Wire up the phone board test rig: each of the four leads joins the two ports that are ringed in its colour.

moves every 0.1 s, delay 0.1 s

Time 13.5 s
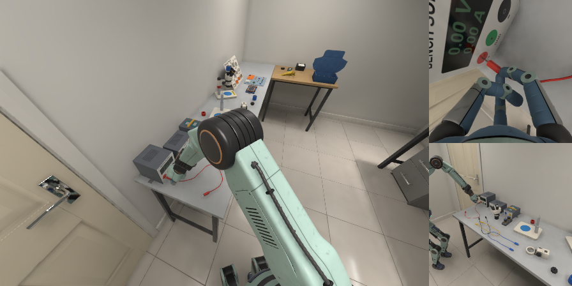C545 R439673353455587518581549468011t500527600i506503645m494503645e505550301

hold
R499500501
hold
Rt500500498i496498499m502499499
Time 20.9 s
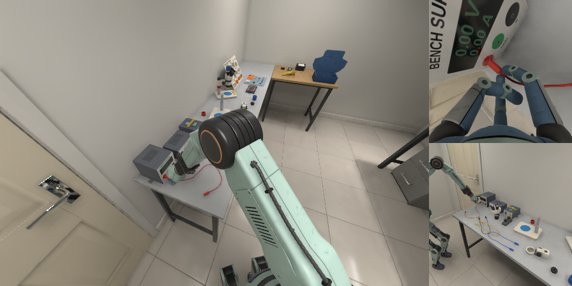C545 R436673354447582521577557471017t500528602i510505648m490505647e505551302

Ri494497497m505497498
Ri492496496m507496497
Rt500500499i490495494m509495495
Rt500500498i488495493m511495494
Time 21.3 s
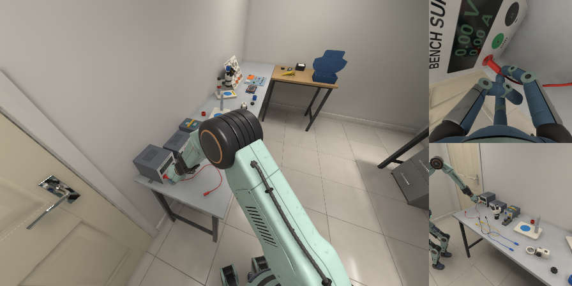C545 R436673354447582521577557471016t500528602i509505648m491505648e505551302

Ri487495492m512495493
Ri485496492m513496493
hold
hold
R496499502
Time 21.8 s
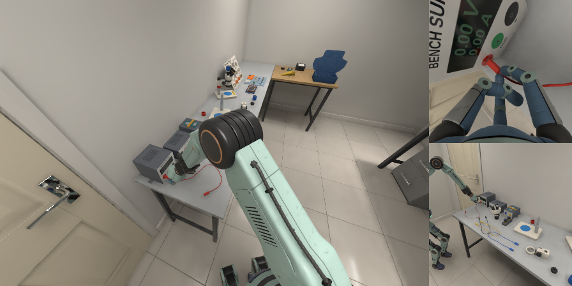C545 R436673354447582521577557471014t500528600i508503647m492503647e505551302

R493499503
Rt500500502i498500500m502501500
Rm504499499
Rt500500499i496497499m506497498
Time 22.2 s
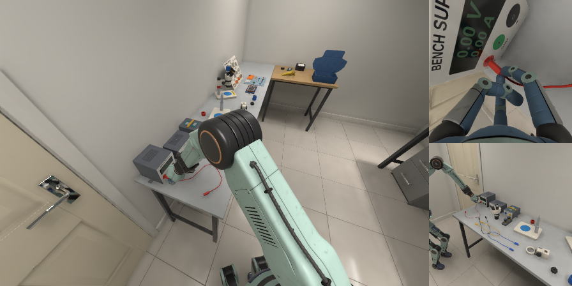C545 R435673355447582521577557471016t500528601i508505647m491505647e504551303

Ri494494497m508494496
R497500501t500500499i492491495m510491494
R496501501i490489493m511488493
R494501502
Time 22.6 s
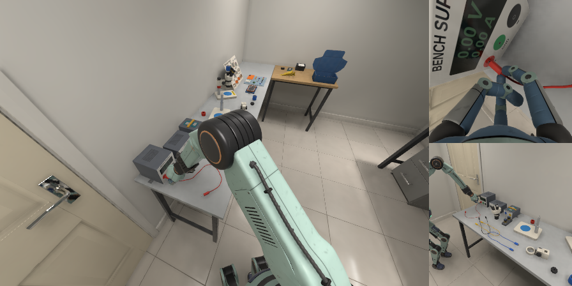C545 R435673355447582521577557470017t500528600i509506648m491506648e504551303

R491500504
Rt500500502i496499498m502499498
Ri494497497m503497497
Ri492495495m505495495
